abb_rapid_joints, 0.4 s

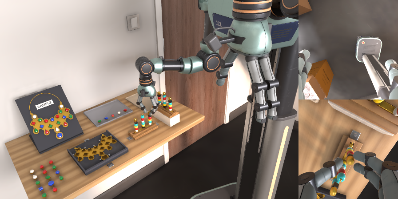R joints -6 1 107 1 -101 -139, 382 -242 100, 0 0 -100, -76 65 0, 17, tips 0 -18 146, 12 17 146, -12 17 146. L joints 16 99 128 -73 97 -52, 349 385 495, 0 0 -100, 0 -100 0, 126, tips 0 75 145, 12 -74 147, -12 -74 147. Torso joints 896. Base. Camera 630 745 739, -22 -84 -49, -95 29 -8
T_ROB_R: MoveAbsJ [-6.2,1.1,107.2,1.1,-100.9,-138.9], vmax, fine, tool0;
T_ROB_R: g_MoveTo 17.3;
T_ROB_R: Set_thumb [0.0,-17.6,145.6];
T_ROB_R: Set_index [11.5,17.0,146.2];
T_ROB_R: Set_middle [-11.5,16.5,146.4];
T_ROB_L: MoveAbsJ [16.1,99.3,128.5,-72.7,97.0,-51.8], vmax, fine, tool0;
T_ROB_L: g_MoveTo 126.1;
T_ROB_L: Set_thumb [0.0,75.1,145.4];
T_ROB_L: Set_index [11.5,-74.1,146.5];
T_ROB_L: Set_middle [-11.5,-74.1,146.5];
Set_torso [896.2];
Set_base [0.0,0.0,0.0];

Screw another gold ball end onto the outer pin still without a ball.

T_ROB_R: MoveAbsJ [-5.9,0.7,106.6,0.7,-100.7,-169.3], vmax, fine, tool0;
T_ROB_R: g_MoveTo 17.6;
T_ROB_R: Set_thumb [0.0,-17.1,145.5];
T_ROB_R: Set_index [11.5,17.1,146.3];
T_ROB_R: Set_middle [-11.5,16.9,146.4];
Set_base [0.1,0.0,0.0];
